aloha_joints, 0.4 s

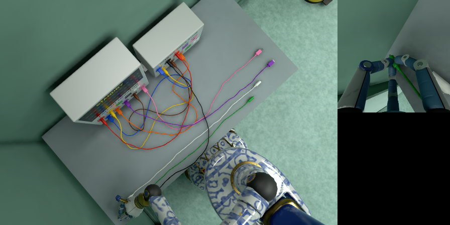R joints -98 70 -56 110 139 71 56, 307 553 32, 0 81 -58, 0 -58 -81, 7, tips 0 -9 144, 12 3 145, -12 3 145. Torso joints 563. Base. Camera 454 125 1274, 6 -5 -100, -66 -75 0
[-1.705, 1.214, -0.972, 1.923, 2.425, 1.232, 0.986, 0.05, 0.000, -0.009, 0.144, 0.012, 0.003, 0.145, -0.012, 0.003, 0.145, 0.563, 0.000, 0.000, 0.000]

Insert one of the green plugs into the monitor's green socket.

[-1.708, 1.198, -0.982, 1.929, 2.412, 1.225, 0.997, 0.00, 0.000, -0.008, 0.144, 0.002, 0.001, 0.140, -0.001, 0.000, 0.139, 0.564, 0.000, 0.000, 0.000]
